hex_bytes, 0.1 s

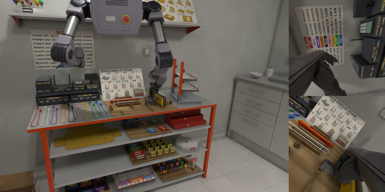R 77 471 1497, -4 100 4, -38 -5 92, 0, tips 15 41 123, 21 53 125, 5 53 125, -12 42 56, -28 39 51. L -630 201 1414, -86 51 -6, 19 21 -96, 96, tips 15 12 123, 26 -105 124, 5 -106 125, -16 -106 122, -40 -102 103. Base. Camera 555, 1 29 96, 100 -2 0

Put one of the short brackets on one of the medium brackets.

7C881D789800800800FFF800800800800800800800800800800800800800800800800800800800800800000800800800800800800800800800800800800800800800800800800
